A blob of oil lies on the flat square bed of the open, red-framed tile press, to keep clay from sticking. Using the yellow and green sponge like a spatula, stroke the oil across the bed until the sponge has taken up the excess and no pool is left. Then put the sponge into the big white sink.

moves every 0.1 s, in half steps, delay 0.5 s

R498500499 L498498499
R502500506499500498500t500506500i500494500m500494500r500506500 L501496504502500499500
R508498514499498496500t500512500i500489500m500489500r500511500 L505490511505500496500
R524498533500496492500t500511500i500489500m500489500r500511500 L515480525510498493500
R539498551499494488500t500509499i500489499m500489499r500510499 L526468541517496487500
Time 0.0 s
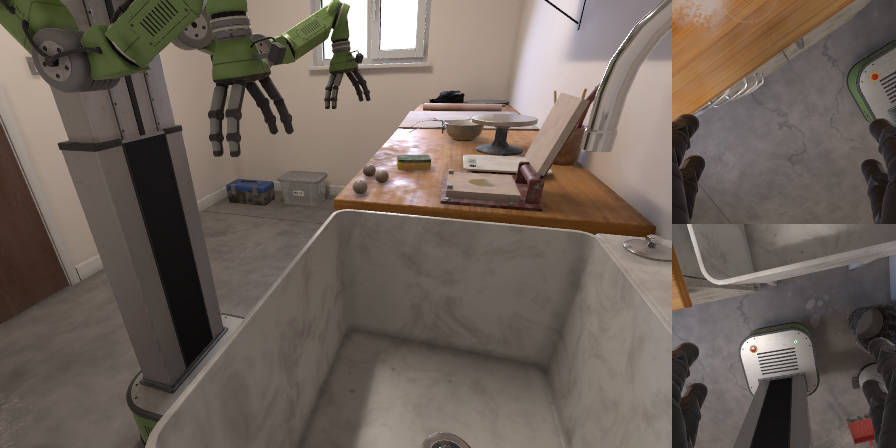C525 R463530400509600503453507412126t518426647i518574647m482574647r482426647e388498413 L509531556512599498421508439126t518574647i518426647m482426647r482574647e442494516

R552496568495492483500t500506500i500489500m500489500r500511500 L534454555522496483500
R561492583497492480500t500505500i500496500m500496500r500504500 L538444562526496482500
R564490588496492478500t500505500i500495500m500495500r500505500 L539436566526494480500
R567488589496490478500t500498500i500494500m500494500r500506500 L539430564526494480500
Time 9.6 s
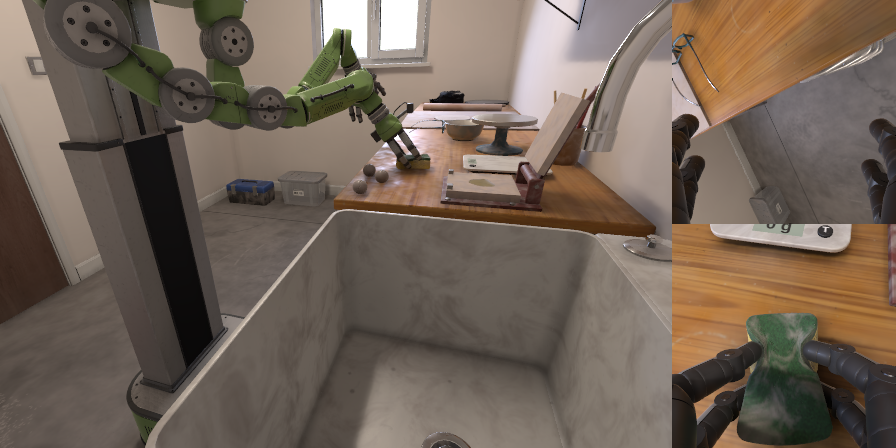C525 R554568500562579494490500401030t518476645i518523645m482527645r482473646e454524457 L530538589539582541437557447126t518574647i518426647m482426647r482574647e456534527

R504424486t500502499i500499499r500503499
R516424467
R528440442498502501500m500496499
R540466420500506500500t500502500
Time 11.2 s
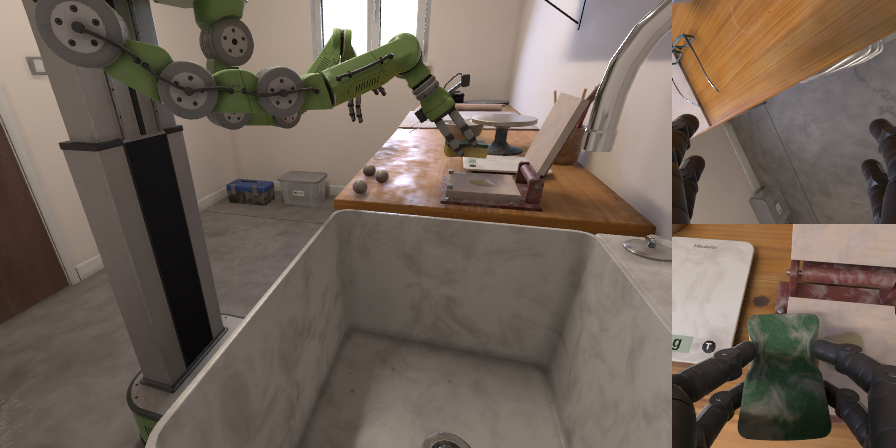C525 R578549459560579489481500402041t518472647i518529647m482532647r482467647e468515440 L530538589539582541437557447126t518574647i518426647m482426647r482574647e456534527

hold
R505514496
R513530494
R518542491
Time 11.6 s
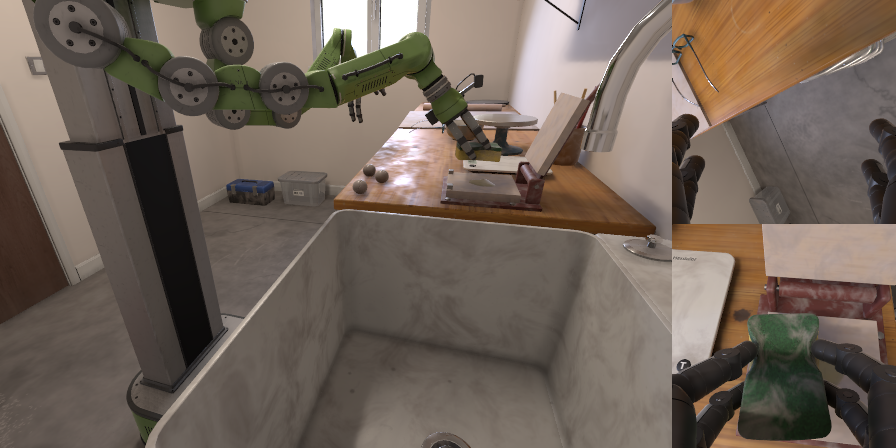C525 R581549452561578488481500402041t518472647i518529647m482532647r482467647e470513436 L530538589539582541437557447126t518574647i518426647m482426647r482574647e456534527

R516542491
R509536495
R501526496
R490514480
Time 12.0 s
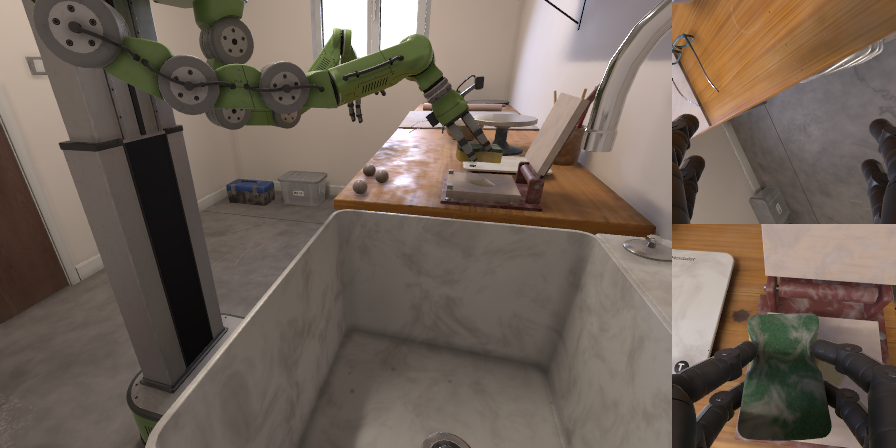C525 R582551452561578488480500402041t518472647i518529647m482532647r482467647e470512436 L530538589539582541437557447126t518574647i518426647m482426647r482574647e456534527

R483506463
R480500450
R480500443
R478500444
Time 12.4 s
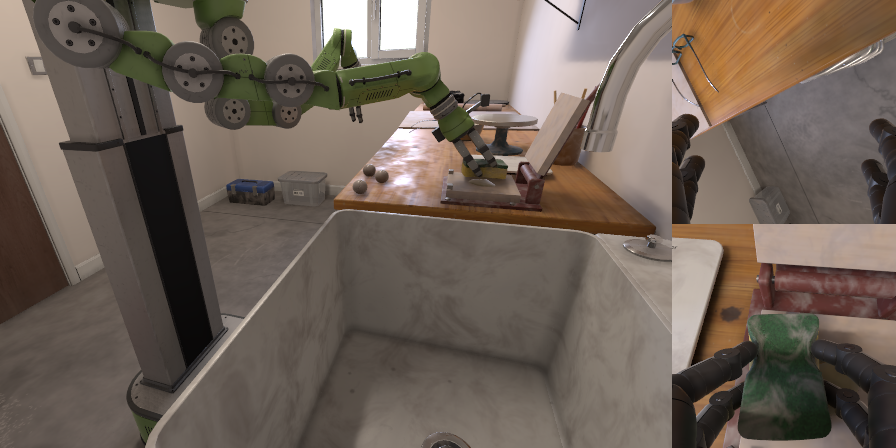C525 R586560451561579488480500402041t518472647i518529647m482532647r482467647e473509436 L530538589539582541437557447126t518574647i518426647m482426647r482574647e456534527

R481500445
R482498451
R482498459
R484500486
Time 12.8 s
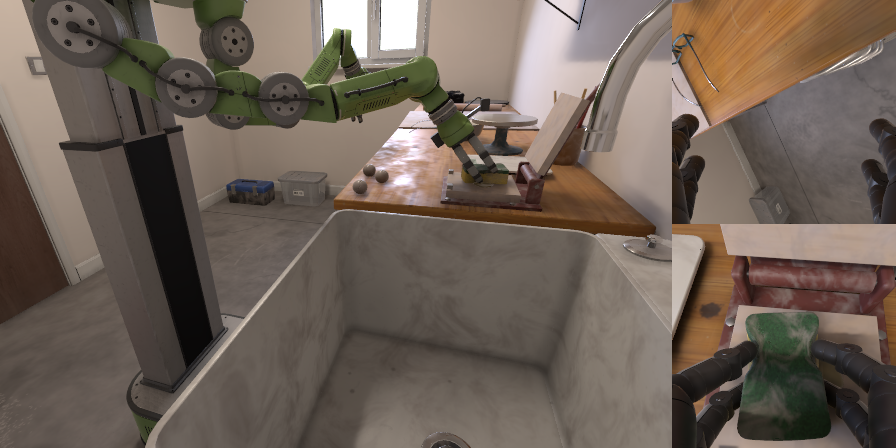C525 R583561444561578488481500402041t518472647i518529647m482532647r482467647e470517432 L530538589539582541437557447126t518574647i518426647m482426647r482574647e456534527

R484500511
R493498533
R504498545
R512498549
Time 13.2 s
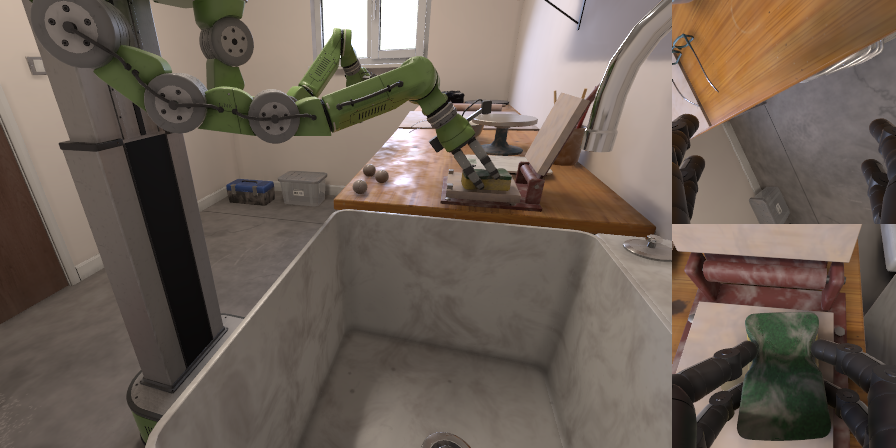C525 R579561433561578488481500402041t518472647i518529647m482532647r482467647e467525426 L530538589539582541437557447126t518574647i518426647m482426647r482574647e456534527

R513498546
R512498544
R512498542
R509498541
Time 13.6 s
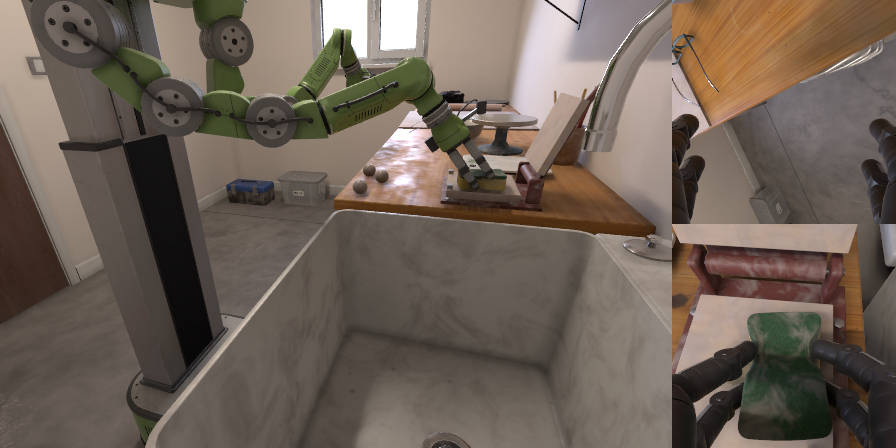C525 R578561436561578488480500402041t518472647i518529647m482532647r482467647e465527426 L530538589539582541437557447126t518574647i518426647m482426647r482574647e456534527

R507498531
R506498507
R505498482
R497498461
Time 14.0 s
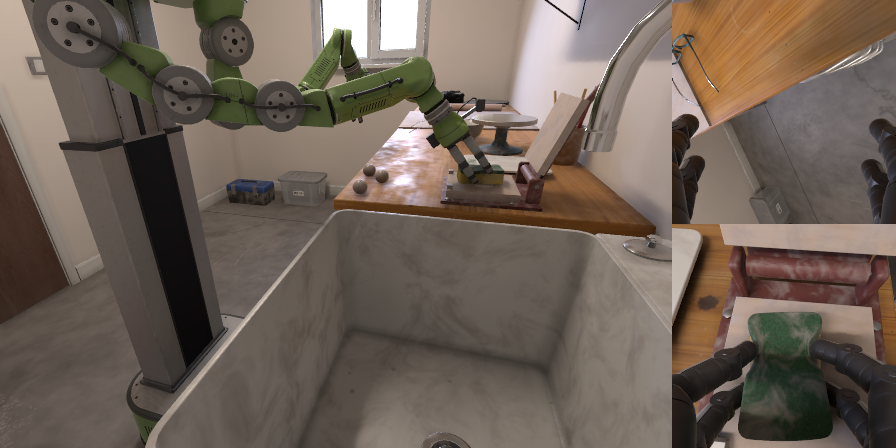C525 R581561446561578488480500402041t518472647i518529647m482532647r482467647e468520432 L530538589539582541437557447126t518574647i518426647m482426647r482574647e456534527

R487498454
R480500452
R480498452
R483498453
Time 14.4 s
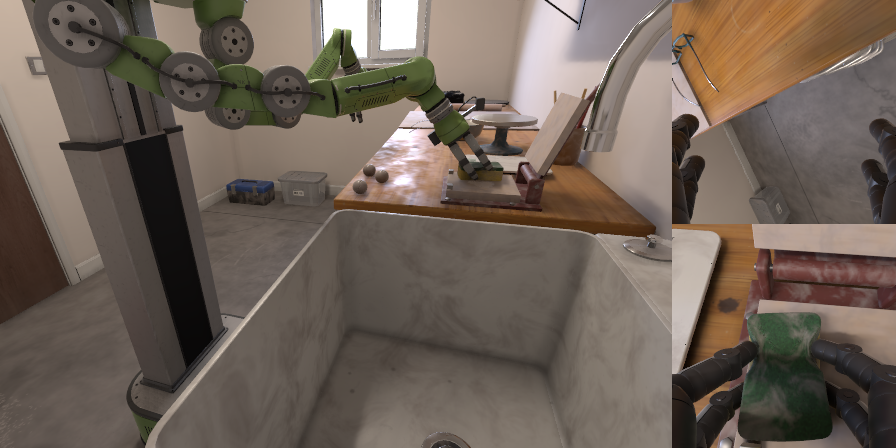C525 R583561451561578488480500402041t518472647i518529647m482532647r482467647e471514435 L530538589539582541437557447126t518574647i518426647m482426647r482574647e456534527

R483500455
R484500459
R488496464
R490482478
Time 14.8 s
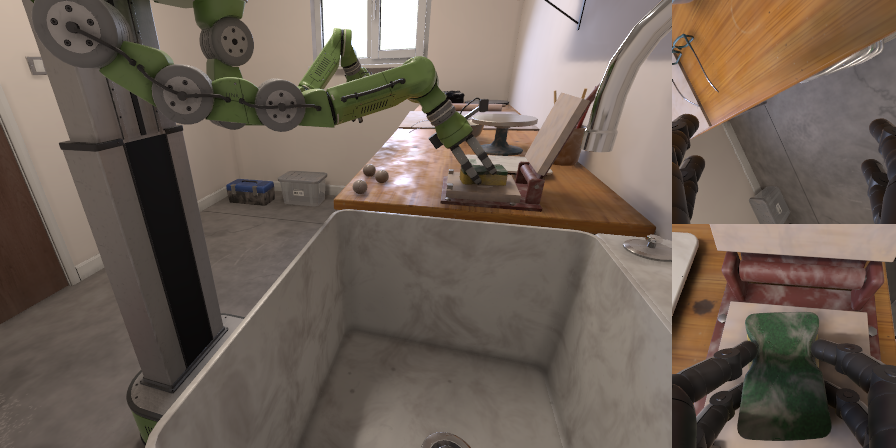C525 R581561442561578488481500402041t518472647i518529647m482532647r482467647e469520431 L530538589539582541437557447126t518574647i518426647m482426647r482574647e456534527

R492464486
R488448487
R481444478
R468454461
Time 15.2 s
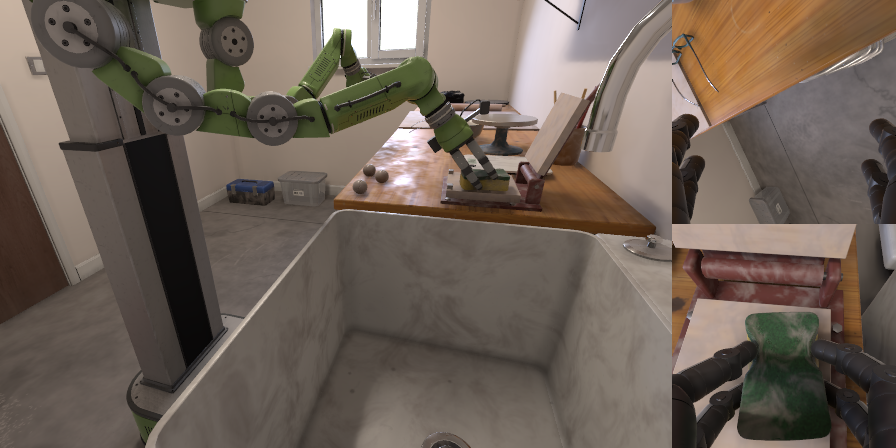C525 R578561433561578488481500402041t518472647i518529647m482532647r482467647e466526426 L530538589539582541437557447126t518574647i518426647m482426647r482574647e456534527

R458466445
R451478435
R451482437
R463488448
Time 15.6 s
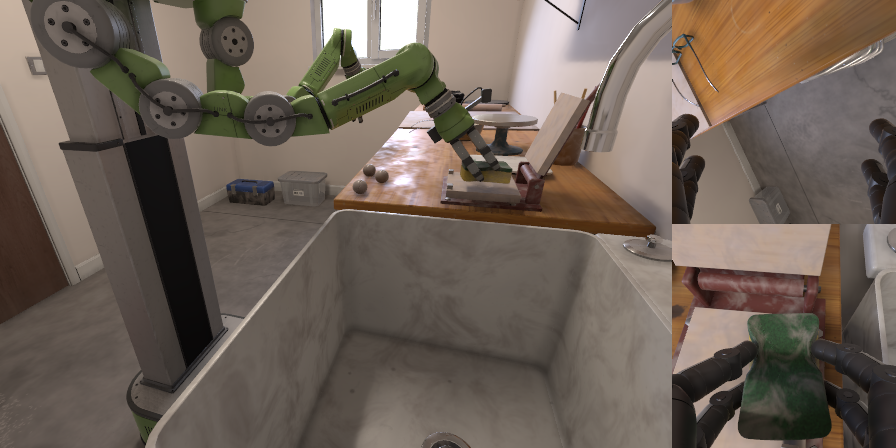C525 R577554430561578488481500402041t518472647i518529647m482532647r482467647e465526424 L530538589539582541437557447126t518574647i518426647m482426647r482574647e456534527

R473490464
R487496483
R494498493
hold
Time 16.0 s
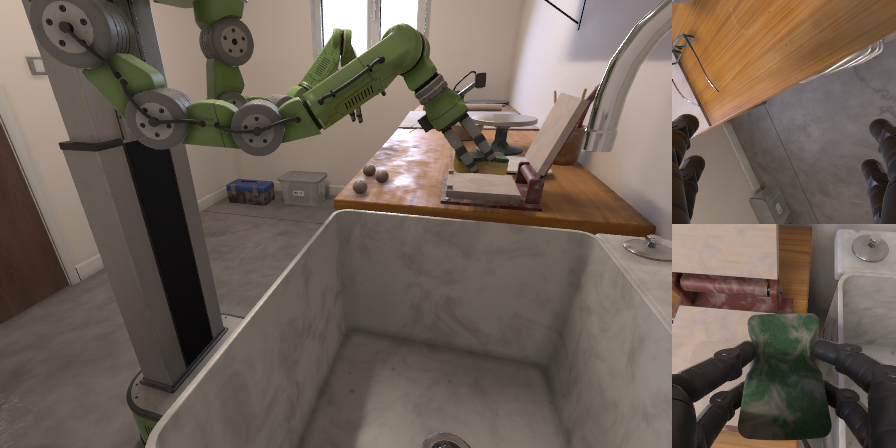C525 R568547418561578488481500402041t518472647i518529647m482532647r482467647e460529419 L530538589539582541437557447126t518574647i518426647m482426647r482574647e456534527

hold
R485502483501502504500
R474506468504506507500
R460512447506508513500
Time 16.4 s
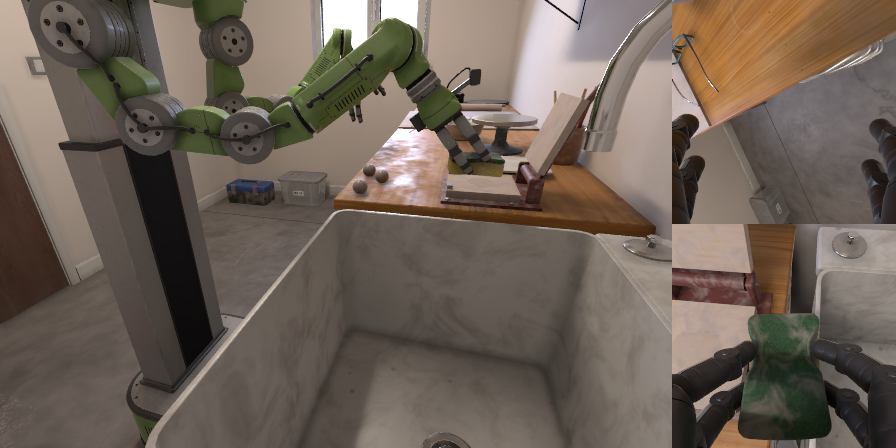C525 R564546413561578488481500402041t518472647i518529647m482532647r482467647e457532415 L530538589539582541437557447126t518574647i518426647m482426647r482574647e456534527

R450514431507510517500
R440516419508512521500
R436518414508514523500
R436522412508514523500
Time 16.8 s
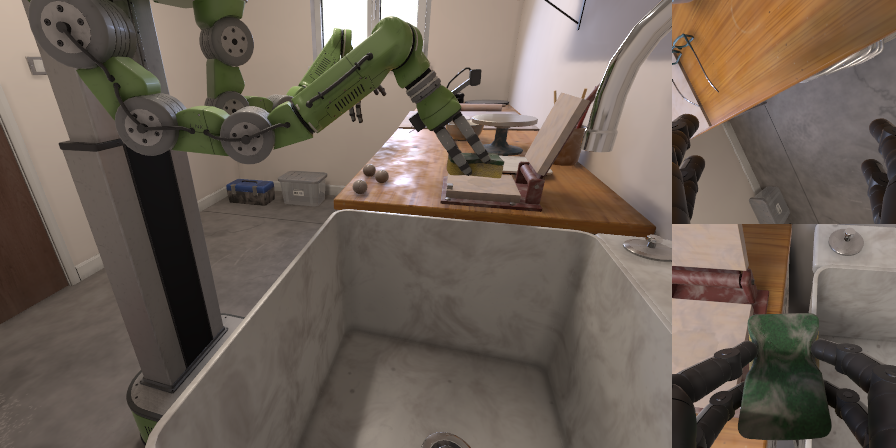C525 R562546410559579488479500402041t518472647i518529647m482532647r482467647e457532415 L530538589539582541437557447126t518574647i518426647m482426647r482574647e456534527

R436526412508514523500
R439540417509516524500
R445556424509516524500
R456574440508512521500
